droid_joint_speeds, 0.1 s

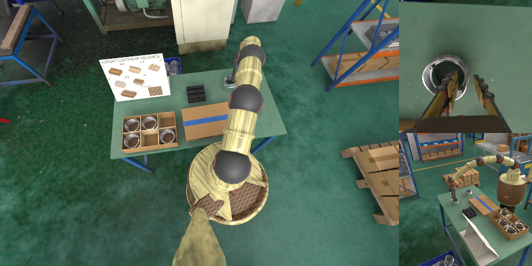R joints 52 67 17 43 0 54 -27, 521 -622 61, -1 1 -100, -43 -90 -1, 36. Torso joints 404. Base. Camera 24 145 1021, 30 -24 -92, -62 -78 0

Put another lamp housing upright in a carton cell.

[0.00, 0.00, 0.00, 0.00, 0.00, 0.00, 0.00, 1.00, 0.000, 0.000, 0.000, 0.00]
